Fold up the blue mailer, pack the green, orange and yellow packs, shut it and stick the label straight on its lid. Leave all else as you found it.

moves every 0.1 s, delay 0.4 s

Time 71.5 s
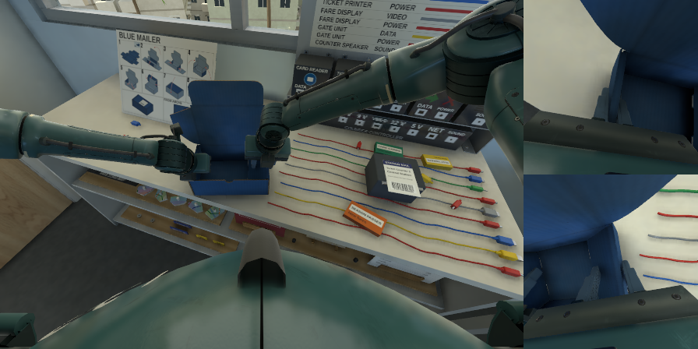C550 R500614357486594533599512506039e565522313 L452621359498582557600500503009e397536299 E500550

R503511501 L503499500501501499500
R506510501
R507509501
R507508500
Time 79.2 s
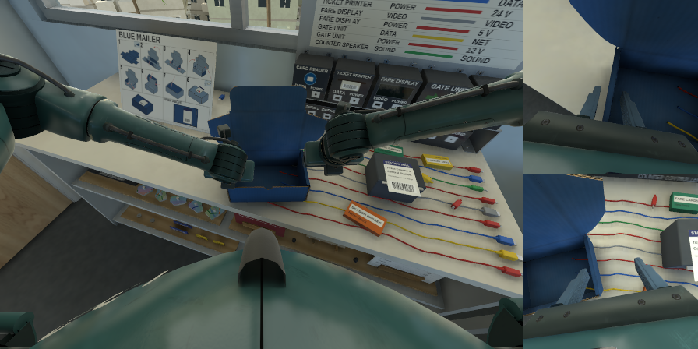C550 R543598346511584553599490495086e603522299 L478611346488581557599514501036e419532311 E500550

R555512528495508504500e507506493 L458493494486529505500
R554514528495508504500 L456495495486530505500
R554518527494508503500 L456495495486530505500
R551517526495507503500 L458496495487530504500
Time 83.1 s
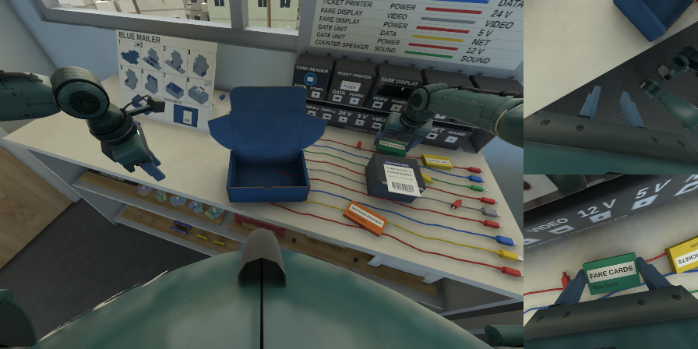C550 R611618386510596527593501463087e603544300 L440594332514598514550505413036e378523276 E500550

hold
hold
R500492500
R500484500500499500500
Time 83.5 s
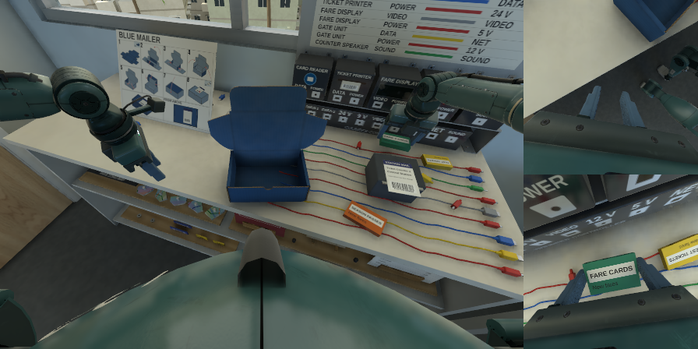C550 R611613386510596527593501463087e605540299 L440594332514598514550505413036e378523276 E500550

R498472498500498500500
R495465495500497500500
R487464489500496500500
R479469481500495500500e517476482
R468481471500495500500e519479478
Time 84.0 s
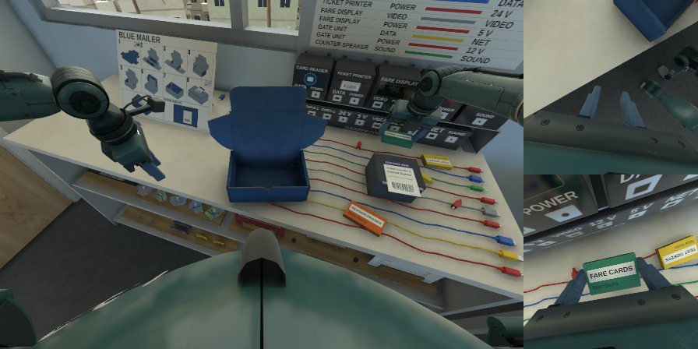C550 R611608386510596527593500464087e605538299 L440594332514598514550505413036e378523276 E500550

R460492463500495500500e519485477 L500500500
R455500458499495500500e516491480
R453502457499495501500e512493484
R451503456499495501500e509494487
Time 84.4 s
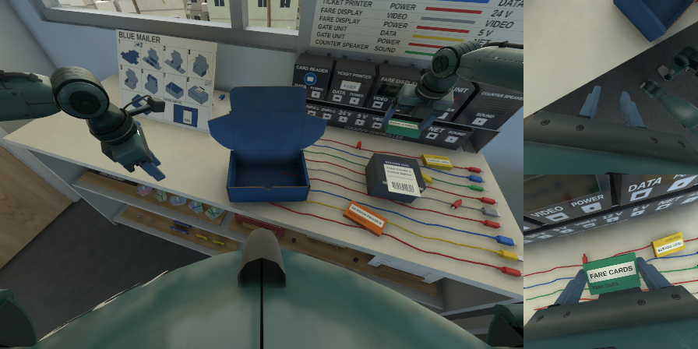C550 R604594380509595528595500469087e611529293 L440594332514598514550505413036e378523276 E500550

R451502458500495501500e504495493
R449502463500495500500
R447502471499495500500
R443500481499495500500
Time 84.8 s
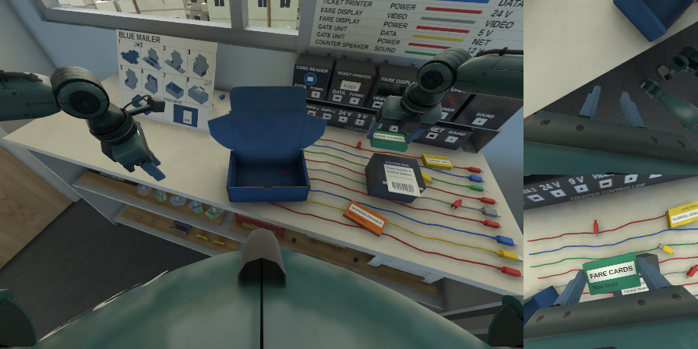C550 R585594362507596529597500477087e618524284 L440594332514598514550505413036e378523276 E500550

R439499490500494501500e471491529
R437498498500494501500e463491533
R436497502500495500500e456492534
R435497504500495500500e453496532
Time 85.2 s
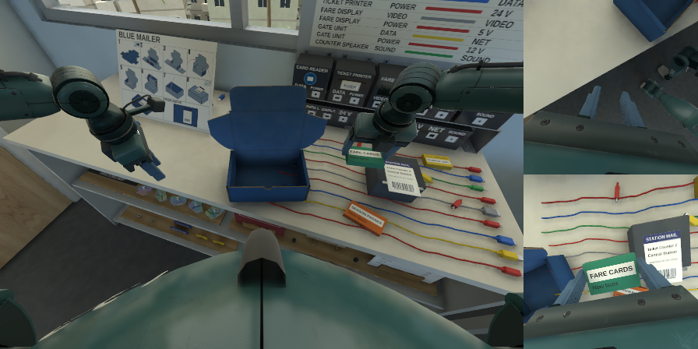C550 R563594348505596529599500484087e618522285 L440593332514598514550505413036e378523276 E500550

R435497504500495501500e451498528
R438500503500495501500e451501524
R443504503500495500500e453504520
R455514503500495500500e462510515
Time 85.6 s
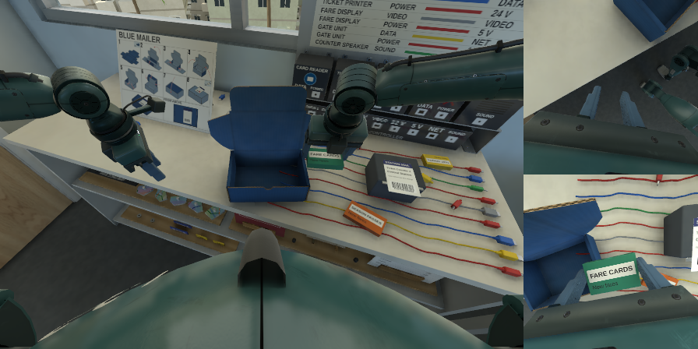C550 R537593347503596529600500491087e602519298 L440594332514598514550505413036e378523276 E500550

R467524504501496501500e470515511
R481535504e481520508
R492540504e488523506
R499542504500499500500e491525505
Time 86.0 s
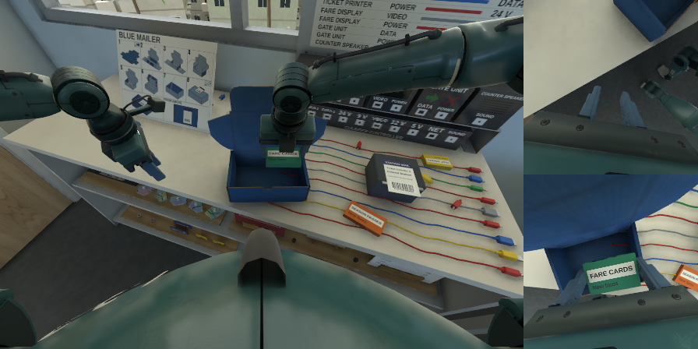C550 R511595348501596529600500499087e581519309 L440594332514598514550505413036e378523276 E500550

R500537503e494522503
R500529502e495518502
R501521501e497513501
R501513501e497508501
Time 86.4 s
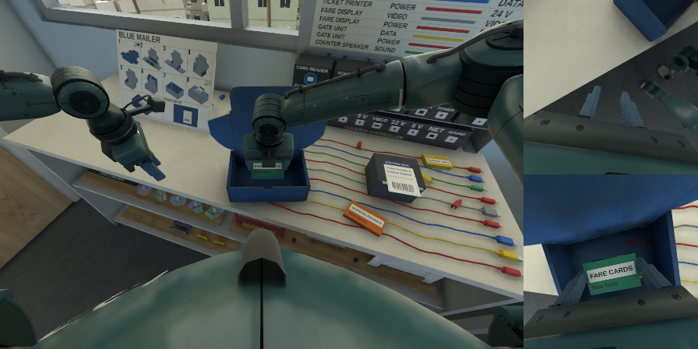C550 R504610350499596529600500501087e571527313 L440594332514598514550505413036e378523276 E500550

R500507500e499504500
R499502500e499500500
R500501499500500500515
hold
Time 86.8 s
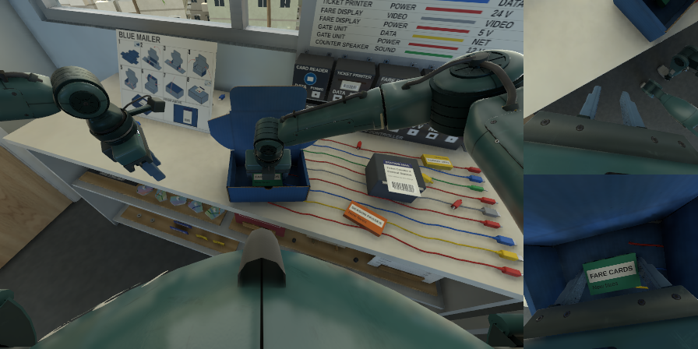C550 R504621351499596529600500502087e569535314 L440594332514598514550505413036e378523276 E500550

hold
hold
hold
hold
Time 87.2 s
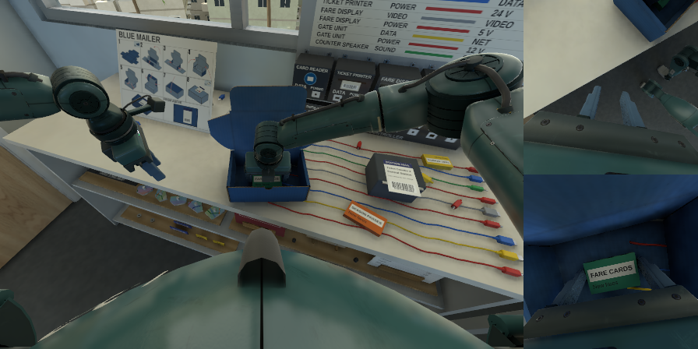C550 R504622351499596529600501502098e568536314 L440594332514598514550505413036e378523276 E500550

R500494498
R500485496500500500479
R500472492
R502463489499499500500
R509458486498497499500e517473494
R518460484496493498500e523473491
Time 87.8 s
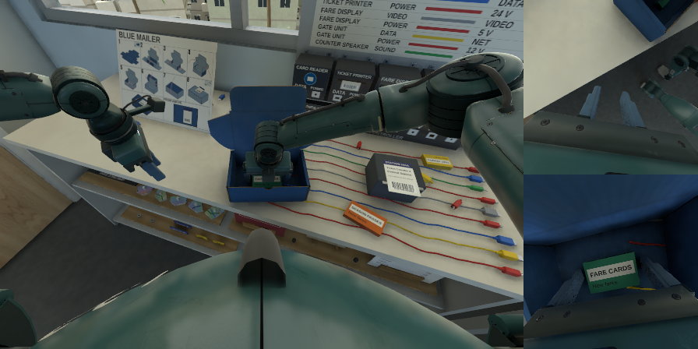C550 R504621350499596529600500502102e568535314 L440594332514598514550505413036e378523276 E500550

R532469484494488497500e534478487
R543480485491484496500
R554489485489480495500
R559496483488477494500
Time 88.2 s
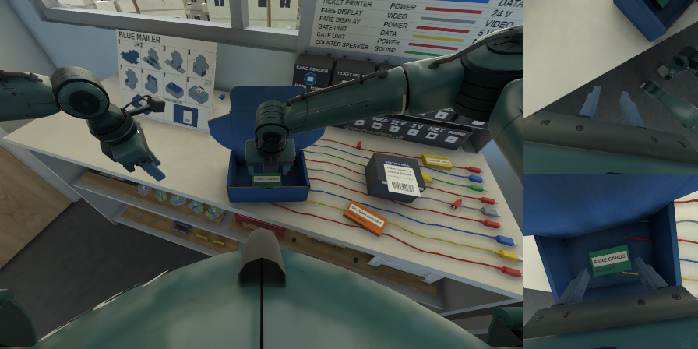C550 R506607346499596528600500504081e574527312 L440594332515598514550505413036e378523276 E500550

R561501480488476494500e544502475
R561504478487477494500e539501474
R560506475487477494500
R557508472488478494500
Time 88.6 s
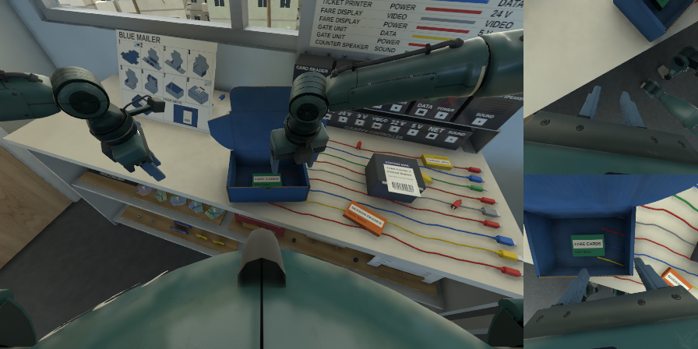C550 R523597339499598518596496526081e590520306 L440594332515598514550505413036e378523276 E500550

R552508473490480495500
R544507478491483495500
R532505484493487496500
R521504490495492497500e507500491
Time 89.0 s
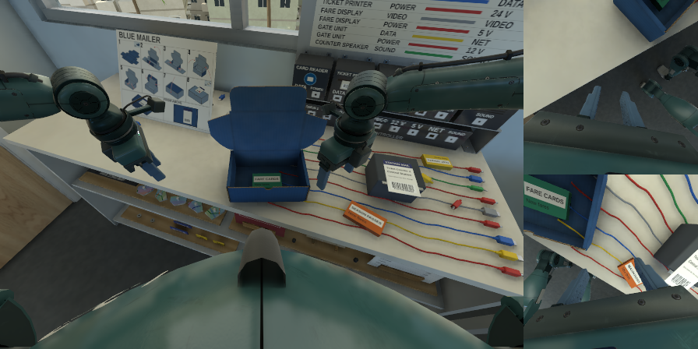C550 R548598330504600501581496558081e608522295 L440594332515598514550505413036e378523276 E500550

R511502495
R504501498499499499500
hold
hold
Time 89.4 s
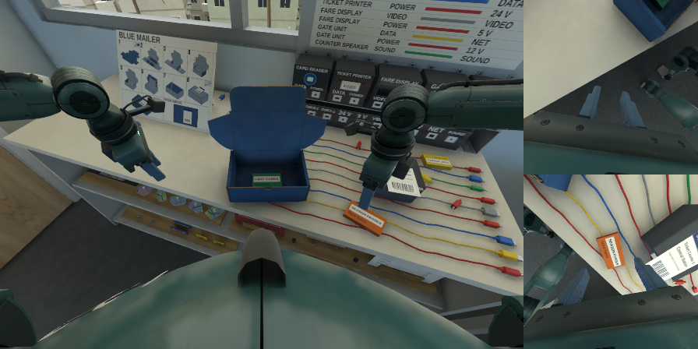C550 R566601321512599491564499577081e618524285 L440594332514598514550505413036e378523276 E500550

R499505501
R498511501
R497519502
R497526502
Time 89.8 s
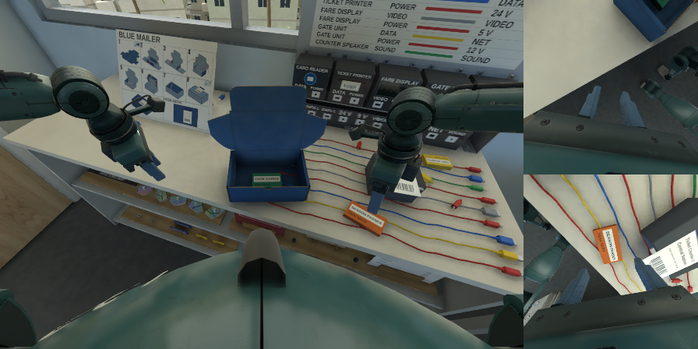C550 R569601320513598489561500579081e619524283 L440594332514598514550505413036e378523276 E500550

R496532502
R496533502
R497529501e492510510
R499523501
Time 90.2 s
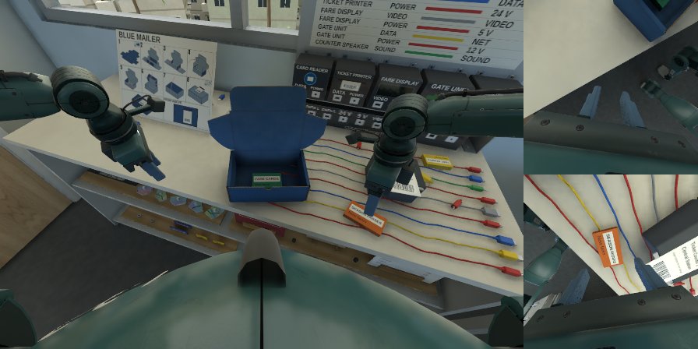C550 R568606320514598489562500579081e618526285 L440594332514598514550505413036e378523276 E500550

R500515500
R500509500e501508500
R500504500
hold
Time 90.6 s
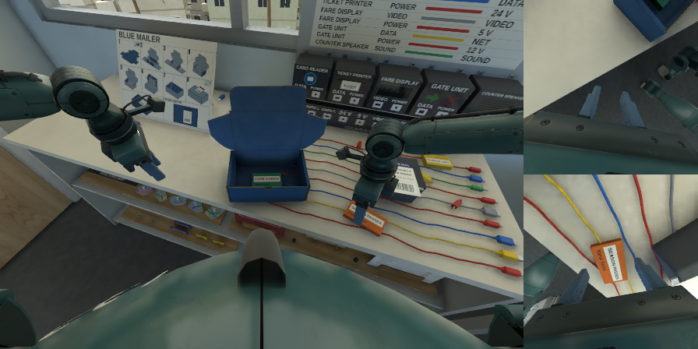C550 R567619321514598489562500579081e615531290 L440593332514598514550505413036e378523276 E500550

hold
R500500500500500500468
hold
hold
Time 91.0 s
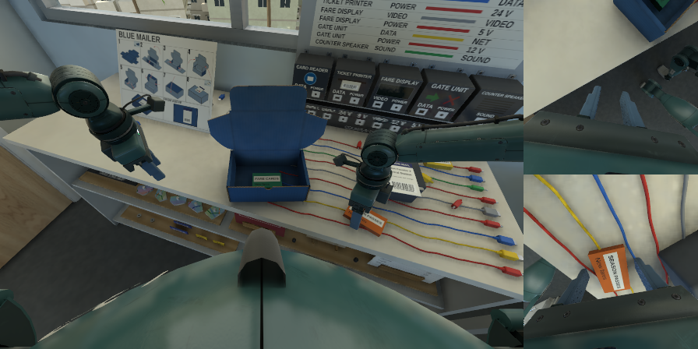C550 R567624321513598489562500579081e614534291 L440593332514598514550505413036e378523276 E500550

hold
hold
hold
hold
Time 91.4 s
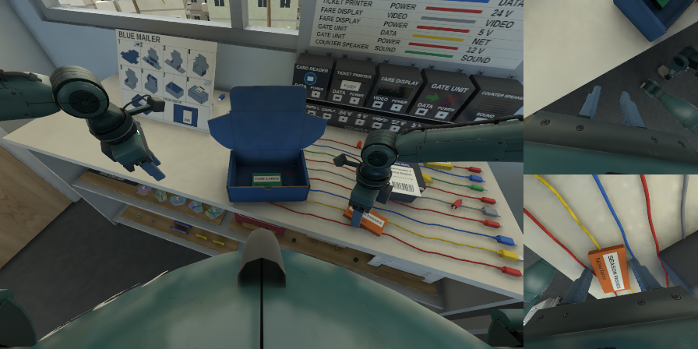C550 R567624321513598489562500579065e614534291 L440593332514598514550505413036e378523276 E500550

R500500500500499500492
R500499500
R500494500
R500487500
R500481500
R500478500
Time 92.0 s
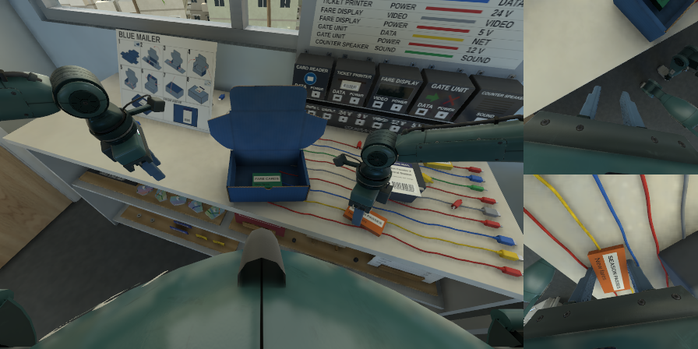C550 R567624321514598489561500579055e614534291 L440593332514598514550505413036e378523276 E500550

R500480501
R500484500500501500500
R500491500
R500497500500500500500
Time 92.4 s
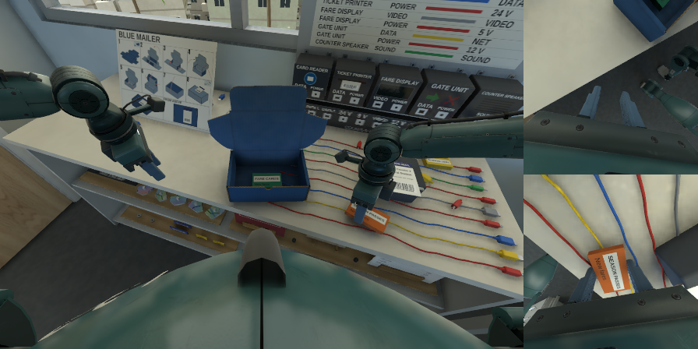C550 R567619321514598489561500579055e615532289 L440593332514598514550505413036e378523276 E500550

hold
hold
R494497502500498500500
R487494505500496500500
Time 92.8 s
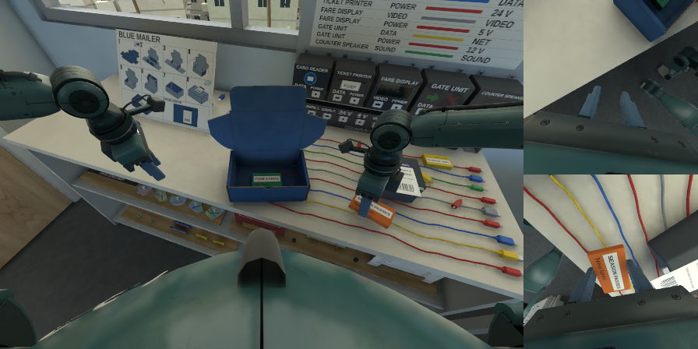C550 R567612321513599489562500579055e617529288 L440593332514598514550505413036e378523276 E500550

R476489510500493500500
R467485514500490500500e475491523
R458481517500487500500e467488527
R453479519500485500500e463489527
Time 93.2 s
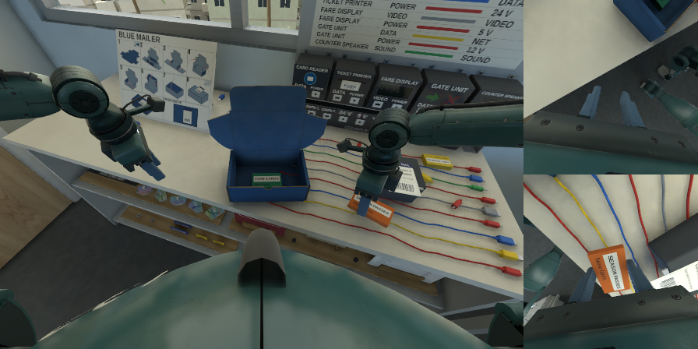C550 R565611322514599490560500580055e616529288 L440593332514598514550505413036e378523276 E500550

R449479520500484501500e459491526
R448482521500485501500e456493524
R447487521501485500500e451497523
R447492521501484500500e450501520
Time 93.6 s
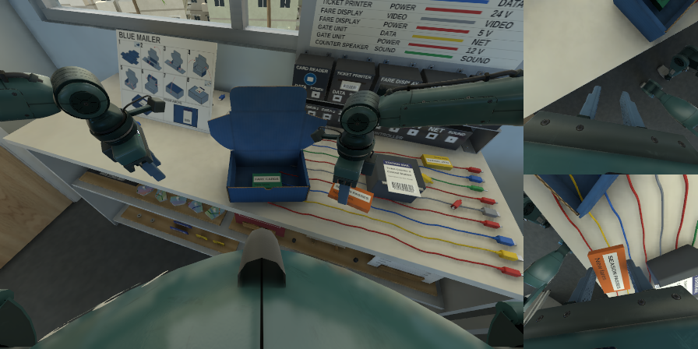C550 R550605328515598492546500589055e606526297 L440594332514598514550505413036e378523276 E500550

R446496521500484501500e448504517
R447500521500485501500e448507513
R453507520501487500500
R462514517501489500500
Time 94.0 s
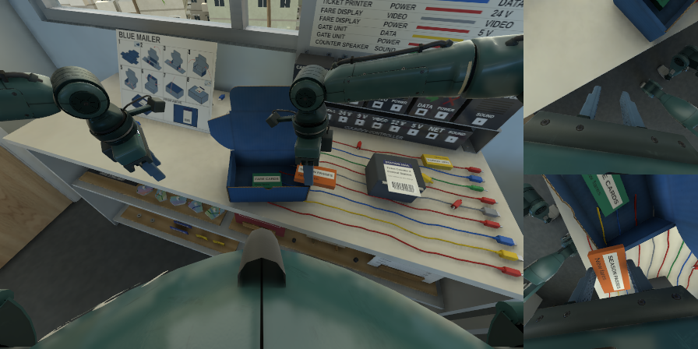C550 R528598336517598496525500597055e587523308 L440594332514598514550505413036e378523276 E500550

R475523514501492501500
R486530510501495501500
R495534507
R499532505e491518501
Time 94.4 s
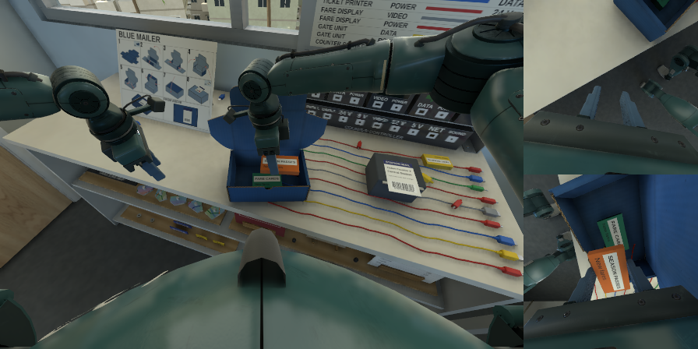C550 R507599345517598499504501600055e565526314 L440593332514598514550505413036e378523276 E500550

R500526502e493512500
R500519501
R501512501
R501507500
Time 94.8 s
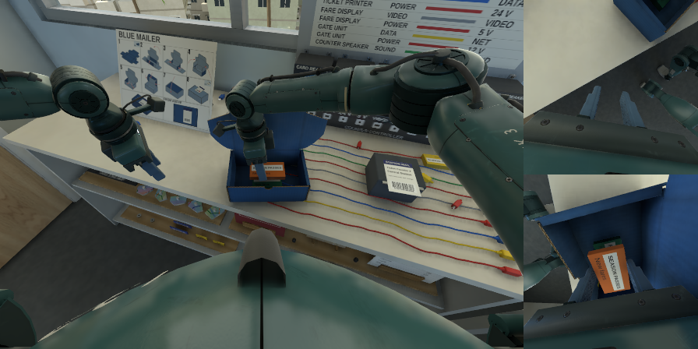C550 R501611348517599500498500600055e556535315 L440593332514598514550505413036e378523276 E500550

hold
R500501500500500500515
hold
hold
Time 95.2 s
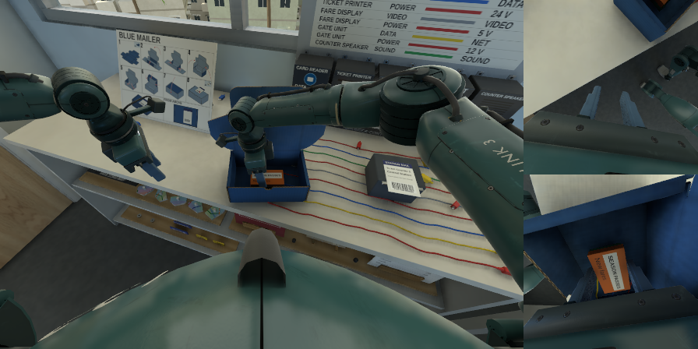C550 R501619349517599500498500600055e554540315 L440594332514598514550505413036e378523276 E500550

R500500500
hold
hold
R499492499
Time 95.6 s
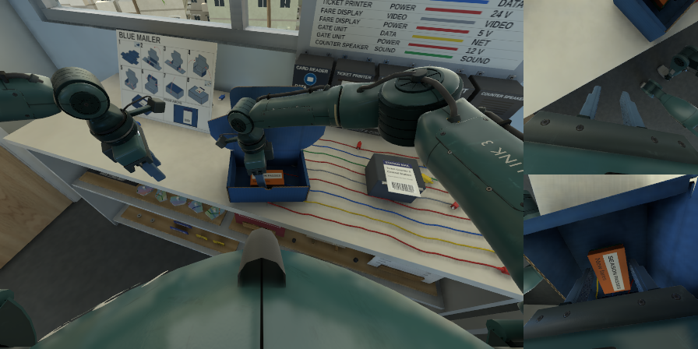C550 R501619349517599500498500600068e553540315 L440594332514598514550505413036e378523276 E500550

R498483498500500500539
R498471498500501500500
R501464496500502500500
R511461495501506501500e519474499
R525466494503509502500e533473497
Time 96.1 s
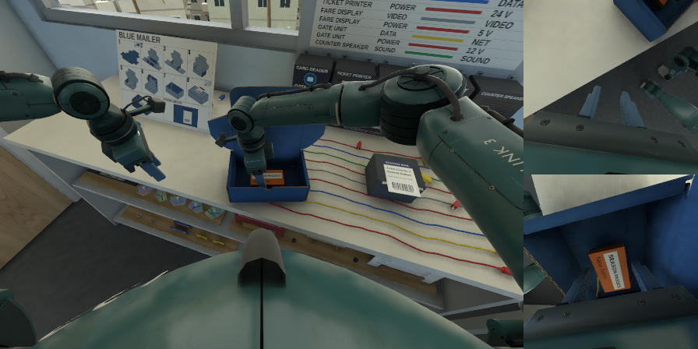C550 R501617349517599501498500600070e554539315 L440594332514598514550505413036e378523276 E500550

R542476494504514503500e550478493
R555486494504517504500e561485488
R563493495504519504500e565490482
R567496496505521504500e565493476
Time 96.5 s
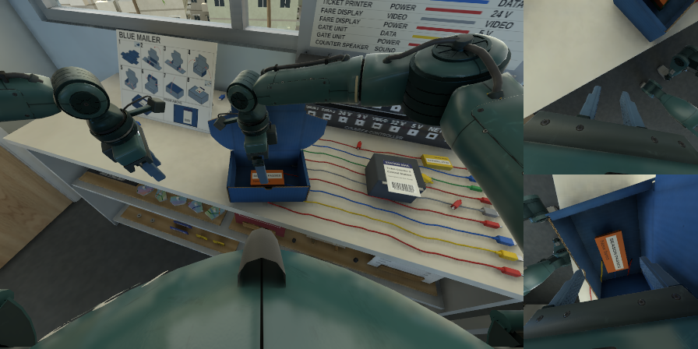C550 R503602347516599501504498600104e558531315 L440594332515598514550505413036e378523276 E500550

R567498498505523505500e562497471
R567499501506524505500e557500467
R567500505507525505500e551502464
R566500507507527506500
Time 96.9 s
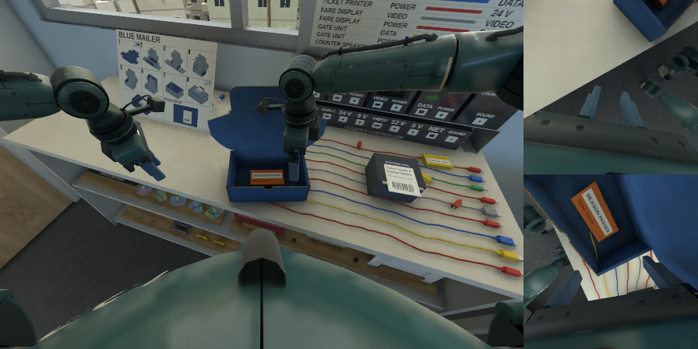C550 R527596345510599505529492595109e582523310 L440594332515598514550505413036e378523276 E500550

R567501508507528506500
R567501509507528505500
R567502510507528505500
R567502511507528506500e524508465
